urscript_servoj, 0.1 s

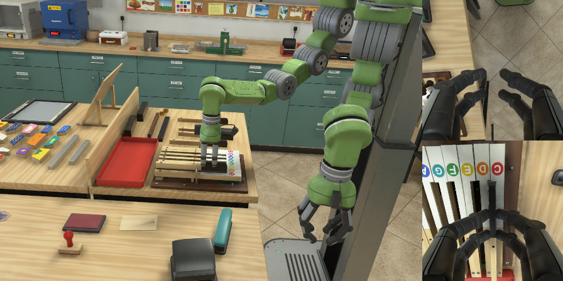R joints -39 35 18 48 136 126 84, 517 152 85, 0 0 -100, 0 100 0, 4, tips 18 -10 146, 18 11 146, -18 10 146, -18 -10 146. L joints 65 -11 78 49 66 -154 -5, 264 585 172, 0 0 -100, -100 10 0, 18, tips 19 17 147, 18 -17 146, -18 -17 146, -18 17 146. Torso joints 761. Base. Camera 519 1176 677, 0 -90 -45, -100 -2 6
servoj([-0.6735, 0.6121, 0.3076, 0.8399, 2.3681, 2.1980, 1.4678]) # right
rq_move(247) # right
set_thumb([0.018, -0.010, 0.146]) # right
set_index([0.018, 0.011, 0.146]) # right
set_middle([-0.018, 0.010, 0.146]) # right
set_ring([-0.018, -0.010, 0.146]) # right
servoj([1.1290, -0.1991, 1.3534, 0.8577, 1.1455, -2.6957, -0.0798]) # left
rq_move(218) # left
set_thumb([0.019, 0.017, 0.147]) # left
set_index([0.018, -0.017, 0.146]) # left
set_middle([-0.018, -0.017, 0.146]) # left
set_ring([-0.018, 0.017, 0.146]) # left
set_torso([0.761])
set_base([0.000, 0.000, 0.0000])

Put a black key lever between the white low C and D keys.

servoj([-0.6728, 0.6120, 0.3050, 0.8414, 2.3709, 2.1926, 1.4708]) # right
rq_move(255) # right
set_thumb([0.018, 0.007, 0.139]) # right
set_index([0.018, -0.014, 0.134]) # right
set_middle([-0.018, -0.012, 0.134]) # right
set_ring([-0.018, 0.014, 0.134]) # right
servoj([1.1291, -0.2002, 1.3544, 0.8582, 1.1458, -2.6960, -0.0797]) # left
set_thumb([0.019, 0.018, 0.146]) # left
set_index([0.018, -0.018, 0.146]) # left
set_ring([-0.018, 0.018, 0.146]) # left
set_base([0.000, 0.000, 0.0003])
